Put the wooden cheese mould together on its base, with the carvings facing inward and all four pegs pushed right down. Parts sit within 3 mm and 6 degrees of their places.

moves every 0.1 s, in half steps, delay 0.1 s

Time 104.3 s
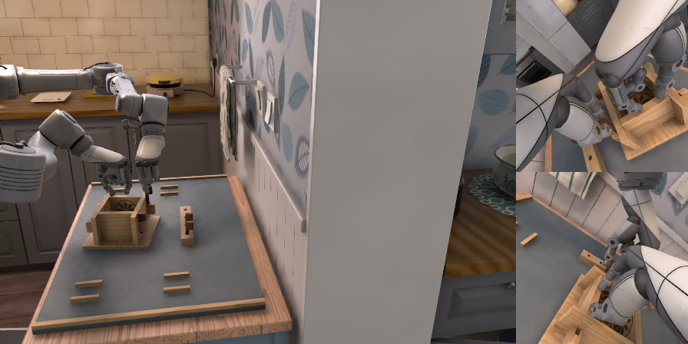C522 R400631546511599501599489505012t515531634i517571635m507547581r489543571e379582456 L420629547502600498496502600000t517459634i517438635m507451568r489453560e369568642

L498514502t503469486
Lt503469486
Lt503470486
Rt500498501 Lt503470486
Rt500497501 L498510502t503470486
L498508500t502477490i505524489
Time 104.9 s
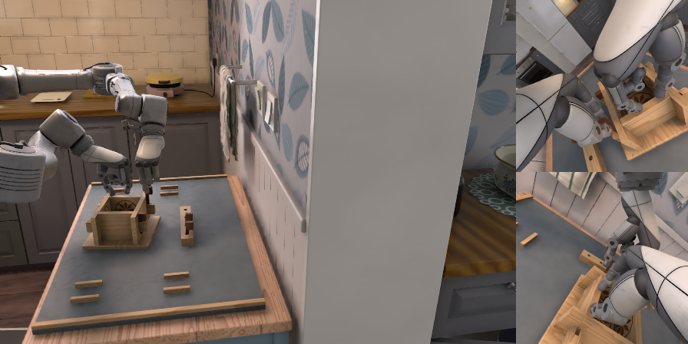C522 R400631546510599501599490505013t515531634i517571635m507547581r489543571e379582456 L420629547502600497496503600000t517459634i517438635m507451568r489453560e369569642

L498504500t500492497i501509497
L498500500t500501500i500499500
hold
L498498500i500499500
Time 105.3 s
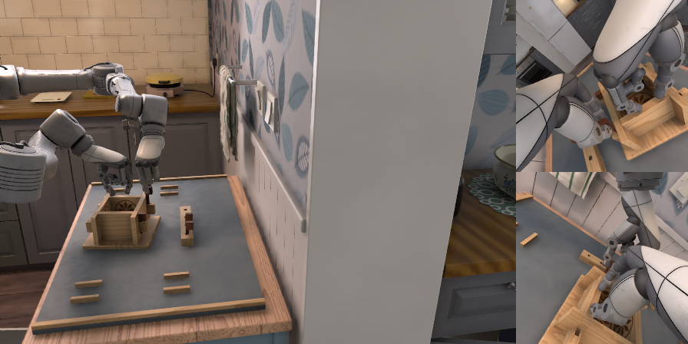C522 R400631547510600501599490505013t515530634i517571635m507547581r489543571e380582456 L420629547502600498496502600002t517461634i517436636m507451568r489453560e369569642

L498496500t500500499
L500494500t500502500i500498500
Rt500497500 L500486500t499506500i499495500m500502503r500501503
L498476498500500502500m500500505r500503506
L498470498502500502500i499498500m500501505r500503507
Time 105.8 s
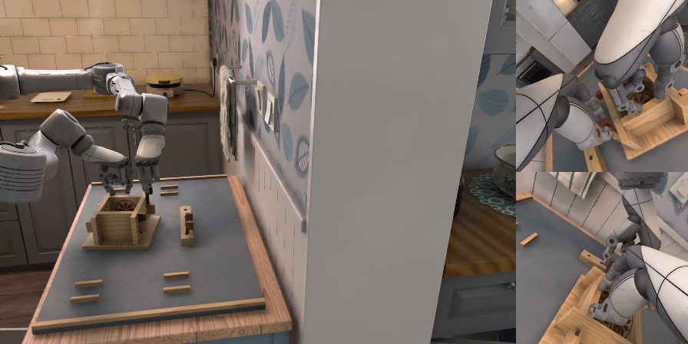C522 R400631547510600501599490505013t515530634i517571635m507547581r489543571e380581456 L420628547502600498496502600005t516464634i517433636m507452568r489454561e369568642

R498510498 L498468496504502502500t500501500m500503505r500502506
L498474496m500502505r500500504
L498484496502502502500i500501500m500501504r500500503
Rt500497502
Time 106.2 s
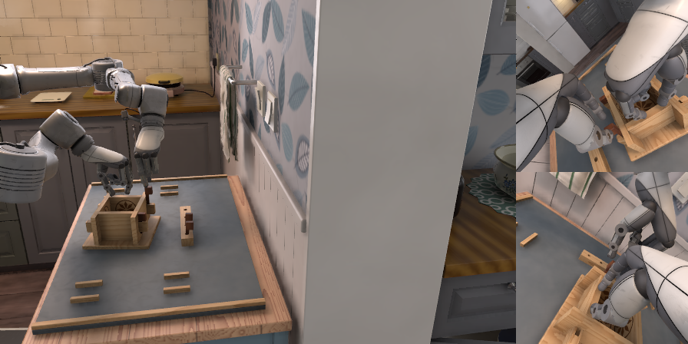C522 R400631546510599501599490505013t515530634i517571635m507547581r489543571e379582456 L420622546501600499497501600009t516468634i516431636m507455575r489457569e369565641

Lm499500502
hold
Lm500499502
hold
hold
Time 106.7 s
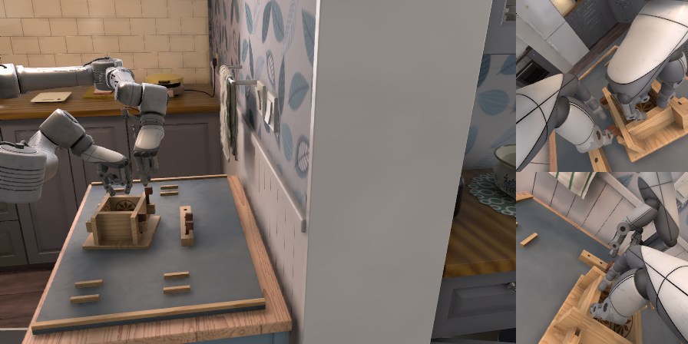C522 R400631546510599501599490505013t515530635i517571635m507547581r489543571e380581456 L420621546500600500497500600009t516468634i516431636m507454579r489457571e369564641

L500500500m500499501
hold
L500500502
Rt499496500
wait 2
Lt500498501i500505500
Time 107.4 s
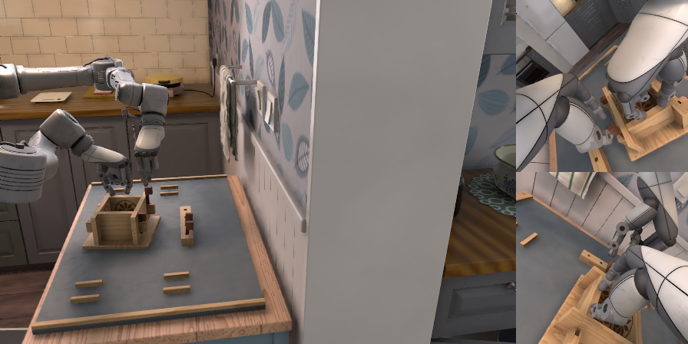C522 R400631546510599501599490505013t515530634i517571635m507547581r489543571e380582456 L420621546500600500497500600009t516468634i516432636m507453580r489457571e369565641

Lt501496501i501506500
Rt499496501 Lt501495500i501507500
Lt501494500i501506500
Lt501494500i501506500
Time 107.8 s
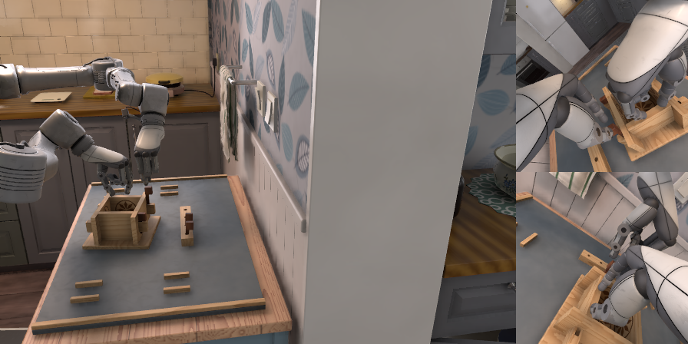C522 R400631546510599501599490505013t515530634i517571635m507547581r489543571e380582456 L420621546500600500497500600001t516463635i517438636m507453580r489457571e369564641

Lt501495500i501506500
Lt501494500
Lt500498499i500503499
L500500498t501490497i501510497m500500499r500500499
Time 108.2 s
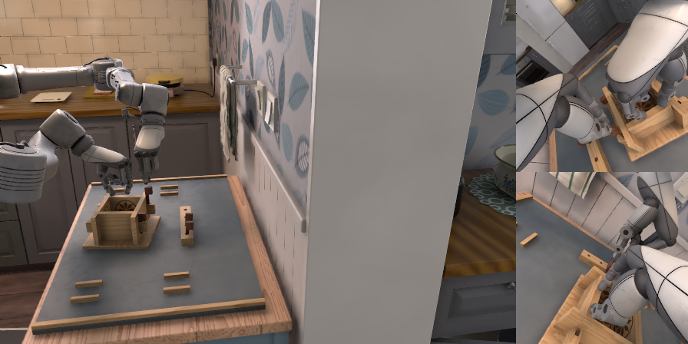C522 R400631546510599501599490505014t515530634i517571635m507547581r489543571e380582456 L420621546500600500497500600000t517458635i518444636m507453580r489457571e369564641

Rt499496502 L500502498t501495498i501504498m500500496r500500497
L500506498t501494499i501503499
L498510498i501504499m500500497r500500497
L498514498m500500498r500499498
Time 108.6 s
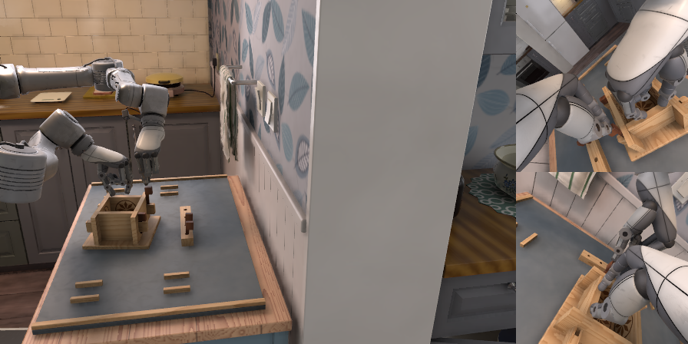C522 R400631546510599501599490505013t515530635i517571635m507547581r489543571e380581456 L420622546500600500497500600000t517457635i518444636m507453576r489457568e369565641

L498516498t501495498m500500498r500499498
L500518500t501496498i500504498
Rt499495500 L498522502t502491497i501509497
L498528504t502479492i503521491e500512500
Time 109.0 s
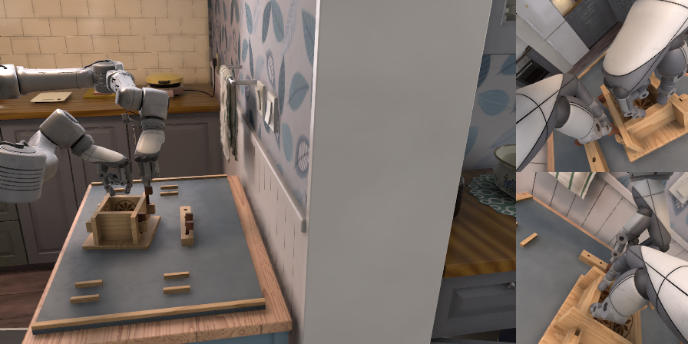C522 R400631546510599501599490505013t515530635i517571635m507547581r489543571e380581456 L420625546500600500497500600000t517457634i518445635m507453574r489456566e370566641

L497538506t502479492m500500499r500500499e500514500
Rt499494501 L498542504t503474489i504525488m500499498r500499498
L498544502t503476490i503524489m500499497r500499498
L496552502t503476490r500499498
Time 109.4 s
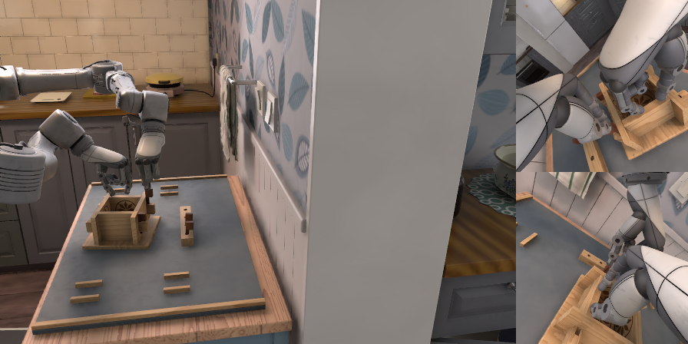C522 R400631546510599501599490505013t515530634i517571635m507547581r489543571e380582456 L420628547501600500497500600000t518456634i519446635m507452573r489455564e369567641

Rt499494501 L496546502t502482493i503518492
L496542502t501490497i501508497m500501501r500500501
L496540500t502479492i503519491
L496534500t504467484i507532483m500500499r500500499
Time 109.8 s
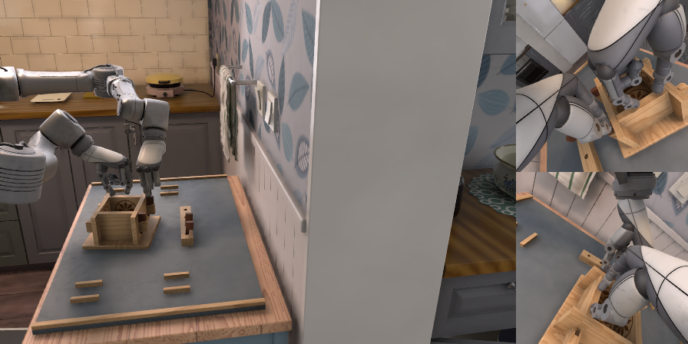C522 R400631546510599501599490505013t515530634i517571635m507547581r489543571e380582456 L420632547501600500497500600000t517456634i518445635m507453572r489454564e369570641

L496536500t504467484m500499498
Rt499493502 Lt504468484m500499497r500499497
Lt503473488i505526487
Lt502477491i504522490
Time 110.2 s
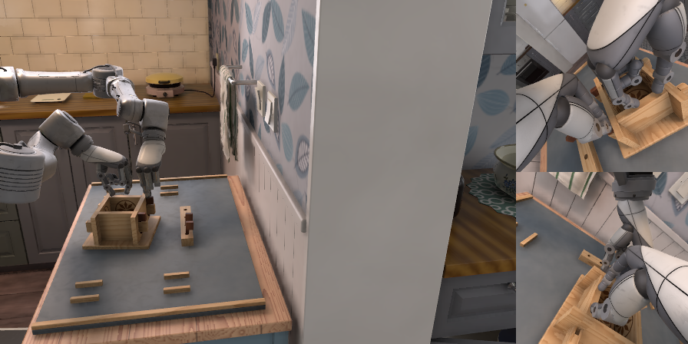C522 R400631546511599501599489505012t515531634i517571635m507547581r489543571e380582456 L420633547501600500497500600000t518455634i518446635m507452569r489454561e369571640

Lt503472488i505527487
Rt499492501 Lt503472488
L496534502t501486495i502513495m500500501r500501501
L496530500t500494498i500505498m500501504r500502504
Rt499492501 L498520500t501487496i501512495m500501505r500502504
R500506498 L498508498t504467484i506532482m500500501r500500501
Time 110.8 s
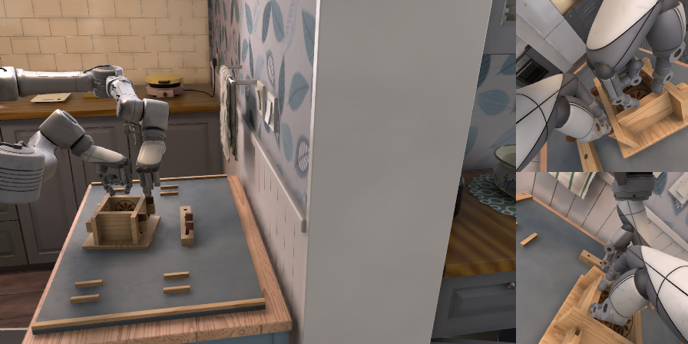C522 R400631546510599501599490505013t515530634i517571635m507547581r489543571e380582456 L420633547501600500497500600000t518456634i518445636m507452570r489455562e369571640

R500500498t499492502 L496492504t504471487i506528486m499500500r500499500
R498488498 L494474517498498500500t501488494i502511494m500500503r500500503
R494478499t499494501 L485462538496494498500t498509500i499489501m500500506r500501506
R492470501t500500499 L476460565494488499500t497516500i498485500m500500506r500501506e462476568
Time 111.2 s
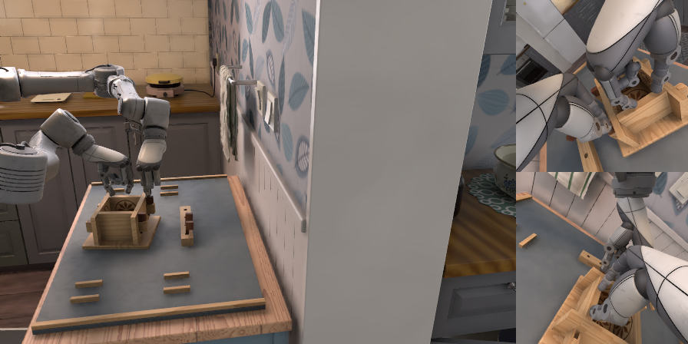C522 R401630546510600501599490505019t514525635i517571635m507547581r489543571e380582456 L420631548500600500497500600000t518455634i518445635m507453573r489455565e369570642

R494472501t501505499 L470470587492484499500i498485500m500500504r500501504e448482583
R498482500t501506499 L469478599490482499500i499492500e436488590
R510496495500508500500 L473488595490484501500e435494580
R523500490500518502500 L479490576492486501500
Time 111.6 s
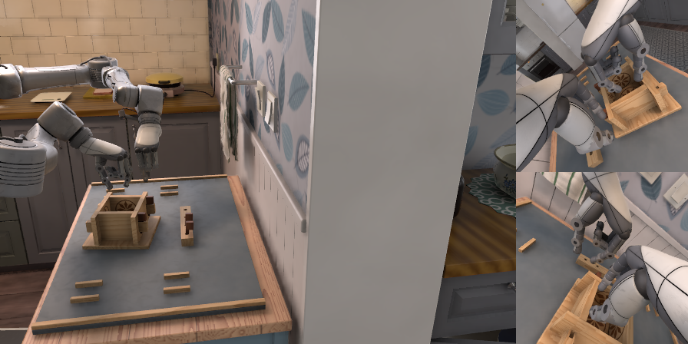C522 R400625546511599500599489505016t515527635i517571635m507547581r489543571e380578456 L415624564502600494486506599013t515470634i516429635m507453580r489457571e358565659

R540504480500532504500t500501500 L485492552496490500500
R559506470499546506500t500501500e508478523 L488494527498496500500
R573506463499558506500e513446529 L493498511
R583506460499564506500e516424539
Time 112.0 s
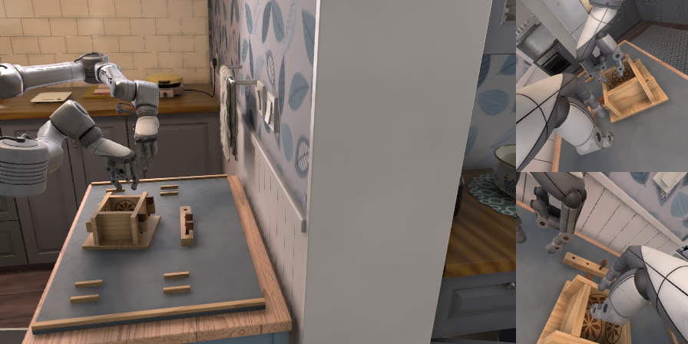C522 R408626543507600498598493484014t515529634i517571635m507547581r489543571e381578459 L412622576503599490479510597014t515471634i516429636m507453580r489457571e348564669

R585506460499566506500e512424545 L498500498500498500500e506506495
R587504460499568506500e509426553 Le504500498
R586504458501568506500e507448556 L498498498500500500500
R586506456501568506500
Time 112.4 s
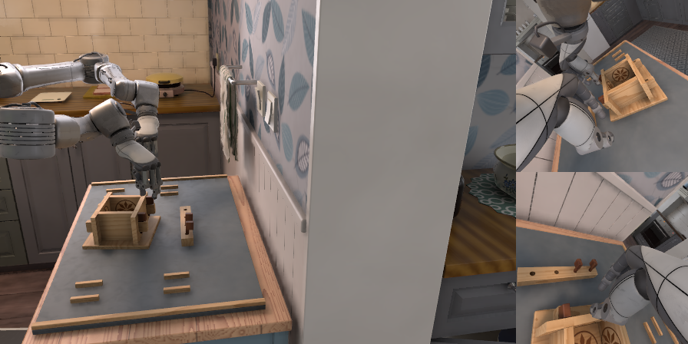C522 R426628535500600495580497441014t515529634i517571635m507547581r489543571e383562467 L412622577503599490478511597014t515471634i516429636m507453580r489457571e347563670

R584506458503566506500
R580514458503566506500e505510576
R571518463502560504500e501510580
R558522472502550502500
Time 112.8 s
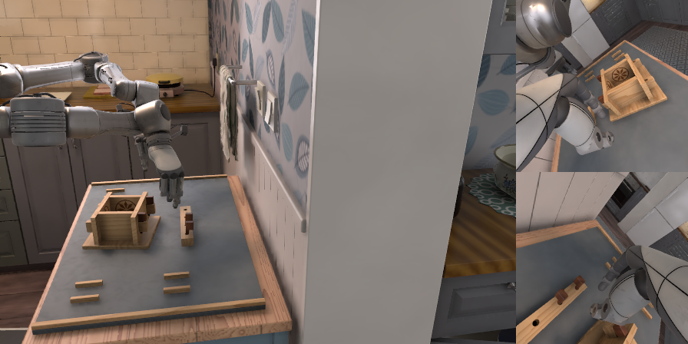C522 R443630527493600498543502410014t515529634i517571635m507547581r489543571e384561479 L412623577502599490478510597014t515471634i516429636m507453580r489457571e348563670

R534528481502536502500
R515526489500524500500
R503518494500512498500
hold
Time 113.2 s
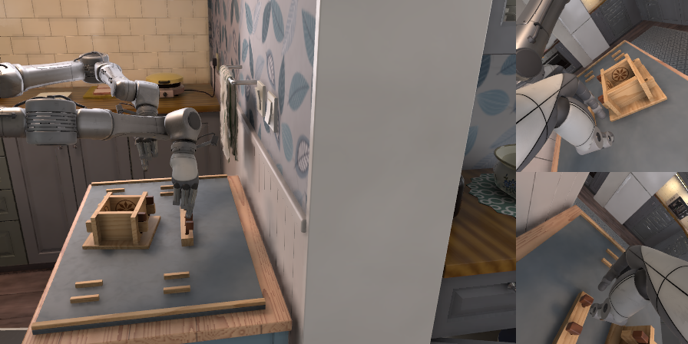C522 R452635523491600502515504401014t515529634i517571635m507547581r489543571e384566492 L412623577502599490479510597014t515471634i516429636m507453580r489457571e348563670

hold
hold
hold
hold
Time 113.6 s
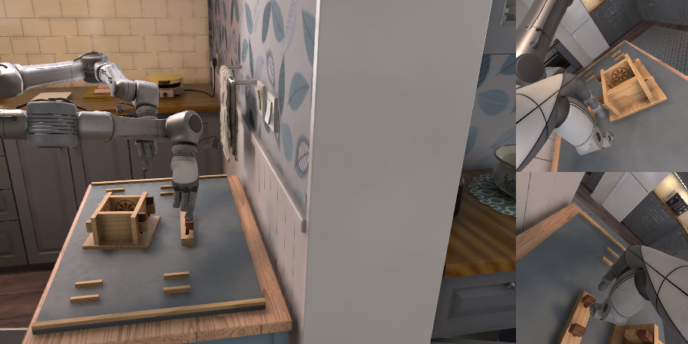C522 R453636523492600502514503401014t515529634i517571635m507547581r489543571e384567492 L412623577502599490479511597014t515471634i516429636m507453580r489457571e348563670

L498498496
hold
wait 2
R498506496500498500500 L496498498
R498514498498496500500t501502500i500499500
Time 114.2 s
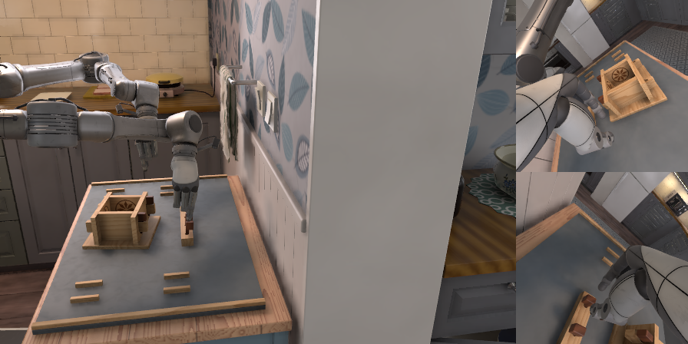C522 R453636523492600502514503401014t515529634i517571635m507547581r489543571e384567492 L412623577502599490479511597014t515471634i516429636m507453580r489457571e348563670

R498524498496496500500t501506500i500495500 L496498498500498500500
R498530498496496498500
R498530496t501505500i500495500
R496524496498498498500t501505500i501495500
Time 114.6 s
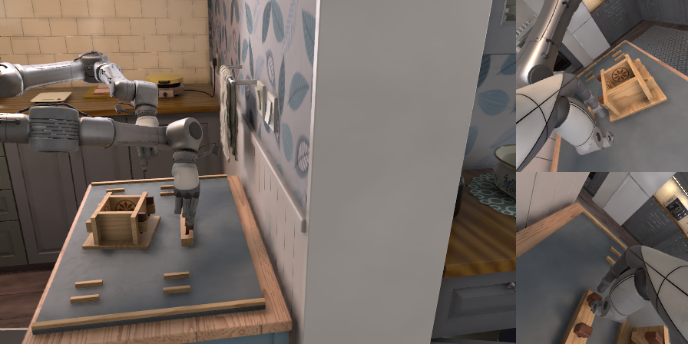C522 R453642523492600500517501401006t516535634i517567636m507547581r489543571e383570494 L411623577502599490478511597014t515471634i516429636m507453580r489457571e347563670

R496512498t501505500i501495500
R496504498t501505500i501495500
Rt501506498i501493498m500500499
Rt502518493i503482492m500500497r500501497
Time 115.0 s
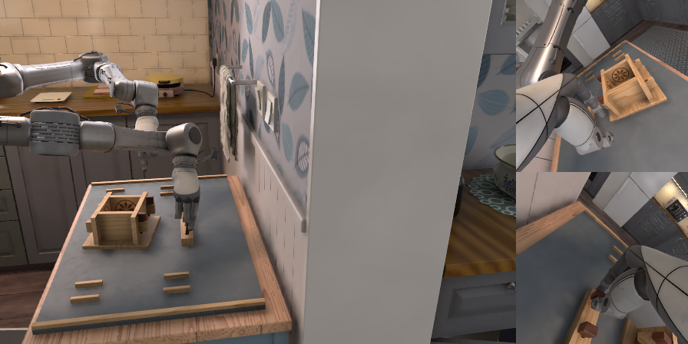C522 R453644523492600499517500402001t516538635i518563636m507547580r489543571e383573495 L411623577502599490478511597014t515471634i516429636m507453580r489457571e347563670

R496498498t503528487i505472486m500500496r500500497
R498494498t503531486i505470485r500500497
R498482498t503531486m500500497r500500497
R498466498500496500500t504531486m500500497r500500497
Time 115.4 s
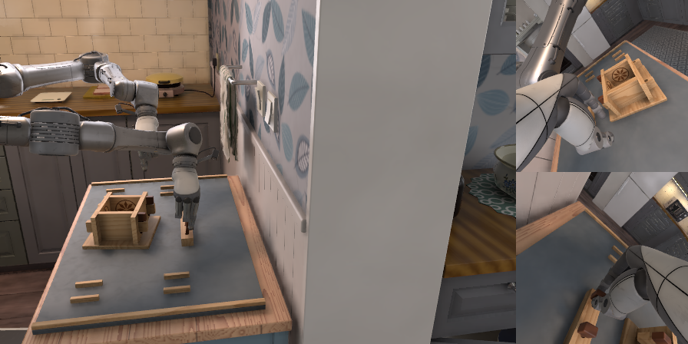C522 R453644523492600499517500402000t517540634i518561635m507547577r489544568e383573494 L411623577502599490478511597014t515471634i516429636m507453580r489457571e347563670

R498446498500486500500t503530486m500500497r500500497
R500428498502474500500t503530486m500500497r500501497e505448469
R498414496502460500500t503530486m500500497r500501497e503434451
R496404496502446500500t503530486m500500497r500501497e500430438
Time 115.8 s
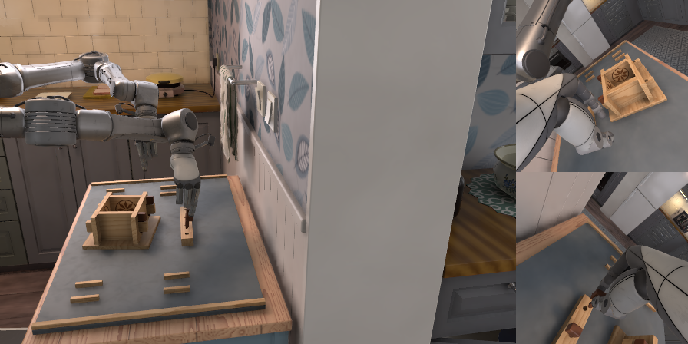C522 R453632523493600498530500405000t517540634i518562635m507548573r489544563e384565490 L411623577502599490478511597014t515471634i516429636m507453580r489457571e347563670

R488412501502438500500t503530486m500500497r500501498e493432430
R480422504502434498500t503530486m500500497
R463446510502432498500t503530486i505470484m500501498r500502499
R449468515502432500500t503530486m500501498
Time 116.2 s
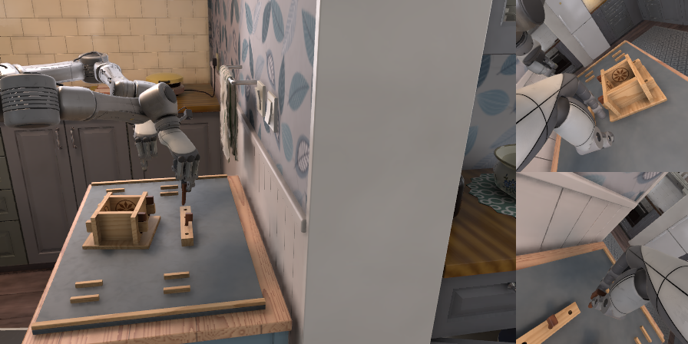C522 R451615524495600495569500428000t517540634i518562635m507548569r489546561e383550474 L411623577502599490478511597014t515471634i516429636m507453580r489457571e347563670

R438486520502434500500t503530486
R432496522502434502500t503530486i505470485
R428500523504432502500t503530486e482494435
R430500521504432502500t503530486e480494438
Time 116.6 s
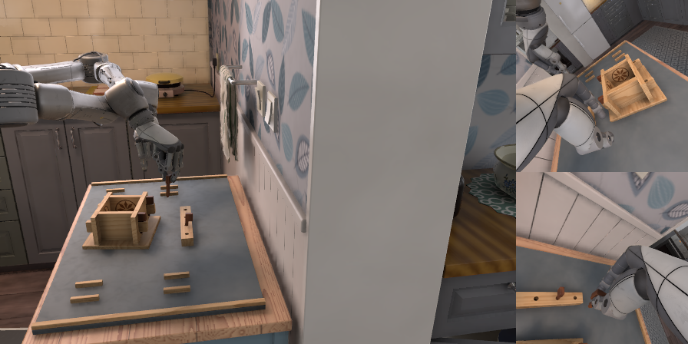C522 R438612528498600494595500468000t517540634i518562635m507549567r489547560e380546459 L411623577502599490478511597014t515471634i516429636m507453580r489457571e347563670

R430500521504432500500t504530486e481502444
R430502521504434502500t504530486e481508448
R430502523502434502500t503530486e481508452
R430502523502432502500t503530486e480502454
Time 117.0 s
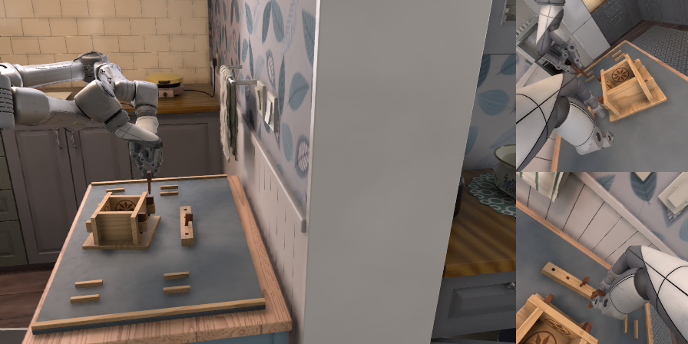C522 R424612533501600496599500516000t517540634i517562635m507549567r489547560e375544447 L411623577502599490478511597014t515471634i516429636m507453580r489457571e347563670

R430500523504432502500t503530486
R430500523504432504500t503530486
R432500522502432504500t503530486
R432502522502432504500t503530486 L498498498
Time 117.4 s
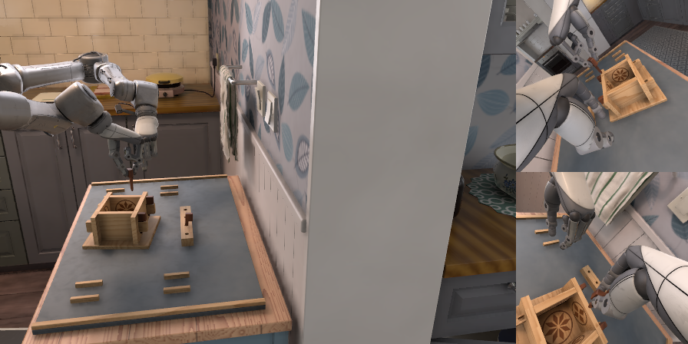C522 R409612538502600497579500561000t517540634i517562635m507549567r489547560e371544438 L411622577502599490478511597014t515471634i516429636m507453580r489457571e347563670

R432500522502434504500t503530486 L499500488
R432500524502434504500t503530486e494476501 L500500474
R434504522502432504500t503530486 L499502448
R440508522502434504500t503530486 L501504426
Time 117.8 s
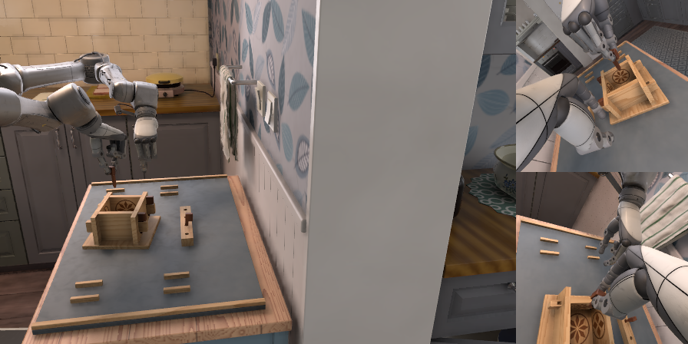C522 R395612543502600499542500591000t517540634i517562635m507549567r489547560e369542435 L412623573502599490478510597014t515471634i516429636m507453580r489457571e349564669

R449518517502442504500t503530486 L501506401
R463528514500452504500t503530486 L502506391
R479530508500466504500t503530486 L500506398
R488524505500478502500t503530486 L500504414e543506440
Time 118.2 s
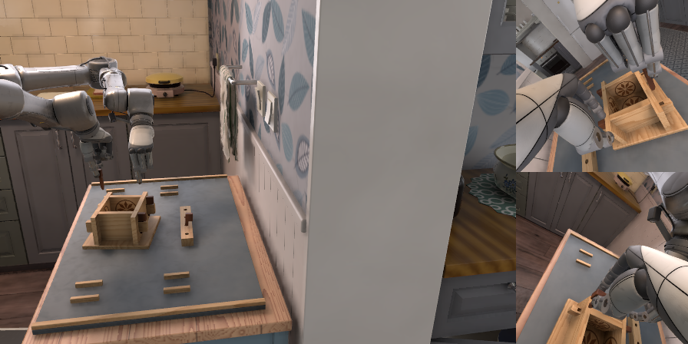C522 R386617546501600500503500600000t517540634i517562635m507549567r489547560e370538438 L412624553502599490478510597014t515471634i516429636m507453580r489457571e359566658

R494512501t503530486 L500502440
Rt503530486 L498500462
R496500500500500500500t503530486 L496500482
Rt503530486
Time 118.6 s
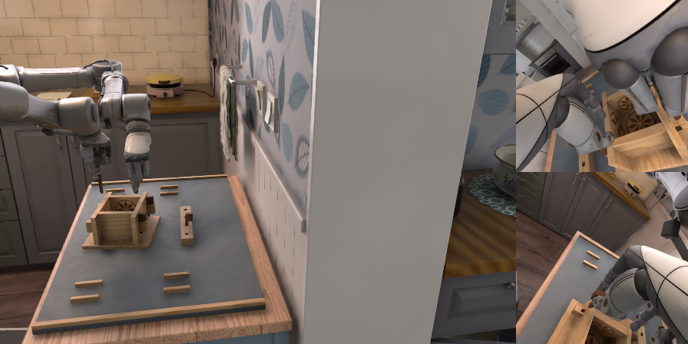C522 R385619546500600500497500600000t517540634i517562635m507549567r489547560e371540440 L413625542502599490478510597014t515471634i516429636m507453580r489457571e365567648

Rt503530486 L498498500
Rt503530486
R498498500t503530486
Rt503530486
Rt503530486
Rt503530486
Rt503530486
Rt503530486 L496498502
Rt503530486
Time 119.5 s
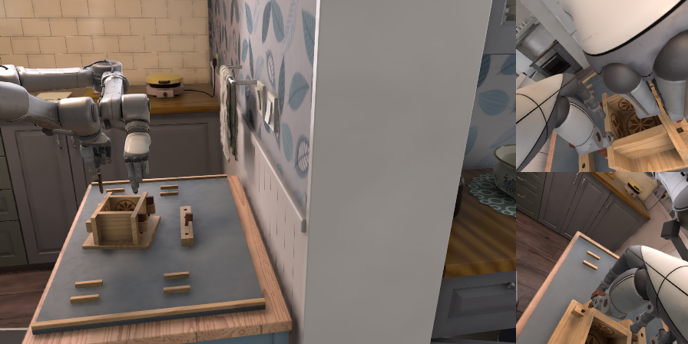C522 R385619546500600500497500600000t517540634i517562635m507549567r489547560e371540440 L413625542502599490478511597014t515471634i516429636m507453580r489457571e366567648

Rt503530486
Rt503530486 L498498498
Rt503530486
R498500498t503530486i506469484
R498504498502500500500t503530486
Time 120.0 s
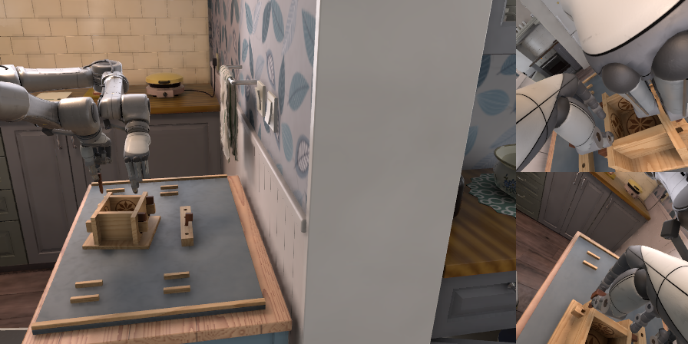C522 R385619547500600500497500600000t517540634i517562635m507549567r489547560e371540440 L413625542502599490478511597014t515471634i516429636m507453580r489457571e365567648

R500508498504500500500t503530486
R500514496504500498500t503530486
R500520496504502498500t503530486e502512496 L498502500
R498526498t503530486e504514498 L498506500
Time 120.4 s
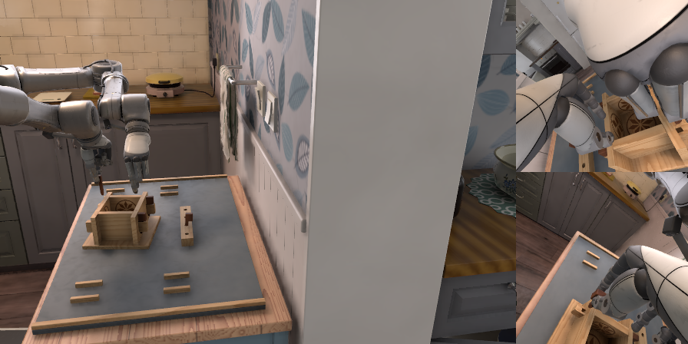C522 R386621546500600502497498600000t517540634i518562635m507549567r489547560e371542439 L413625542502599490478511597014t515471634i516429636m507453580r489457571e365567648

R498526500t503530486e506520501 L498512500
R500524500t503530486 L498518500
R500518500500500502500t503530486 L500522500
R500516500500500504500t503530486 L500522500
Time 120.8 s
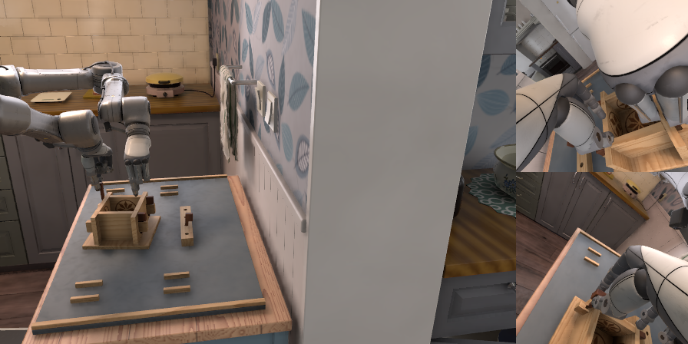C522 R386626546501600503497497600000t517540634i518562635m507549567r489547560e372545439 L413628542502599490478510597014t515471634i516429636m507453580r489457571e365569648

R500514500500500504500t503530486 L498518500
R500512500t503530486 L498512500
R500512500500500502500t503529486 L498510500
R500512498t503529486 Lt500500501
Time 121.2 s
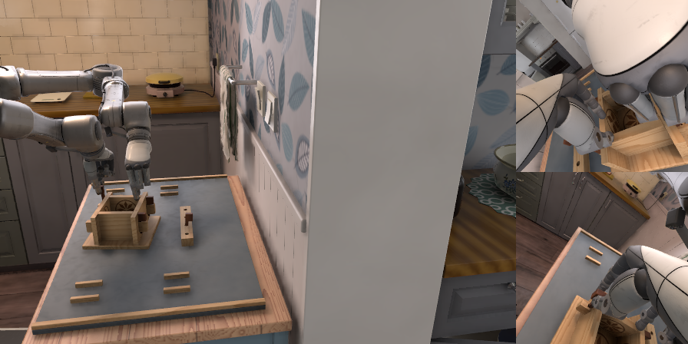C522 R386629546499600503497496600000t517540634i518562635m507549567r489547560e372547439 L413631542503599490478511597013t515470634i516429636m507453580r489457571e366571648

R502512498500500502500t503529487 L498510498
Rt503529487
Rt503529487 Lt500501501
Rt503529487
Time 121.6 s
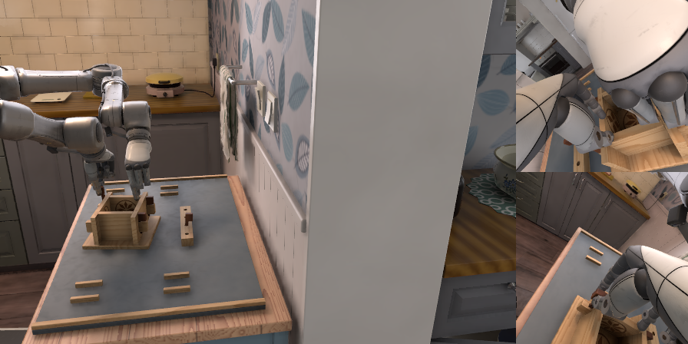C522 R386630546498600504497496600000t517540633i518562635m507549567r489547560e373547440 L413631542503599490478510597013t515470634i516429636m507453580r489457571e366571647

Rt503529487
R500506498t501515495i503484494 Lt500502500
R498502498t500501500i500499500
Rt500499500i499500500
R498500498i499500500
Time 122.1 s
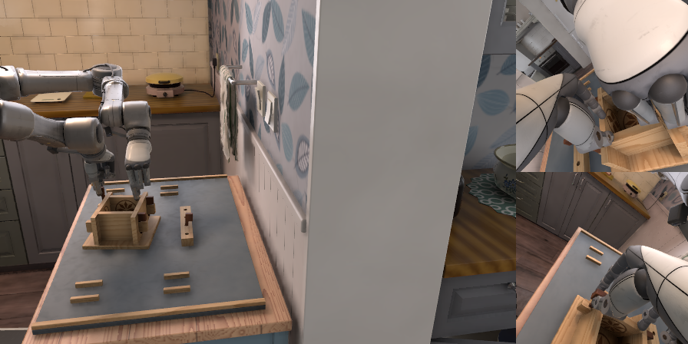C522 R386630546497600504497496600000t517539634i518562636m507549567r489547560e373547440 L413631542502600490478510597013t515470634i516429636m507453580r489457571e366571647

R500498500t500500499i500500499
R500496500t500500499i500501499
R498494500t500496499i500505499m500500501 Lt499503501
R498492500t499495500i499506500m500500502r500498505
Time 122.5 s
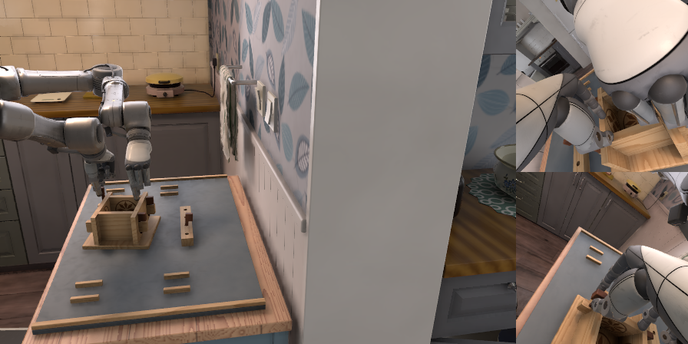C522 R387630546497600504497496600003t516537633i517564635m507549567r489547560e373547440 L413631542502600490478510597012t515469634i516429636m507453580r489457571e366571647

R498488500498500500500t499496501i499504501m500498508
R500478500m500499505r500499506
R502470502498500498500i500499500m500499507r500499505 Lt499504501
R502468504496498496500m500500506r500499505
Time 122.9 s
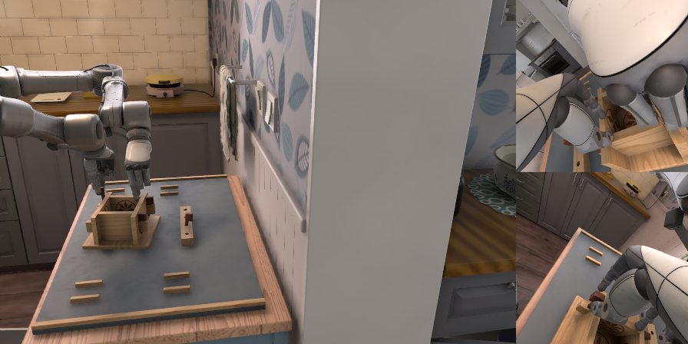C522 R387627546497600503497497600010t516532634i517570636m507547573r489545566e372545440 L413631542502600490478510597013t515470634i516429636m507453580r489457571e366571647

R502476504496498496500r500499504
R502486504r500499502
R500496502498500498500m500500501
R500498500
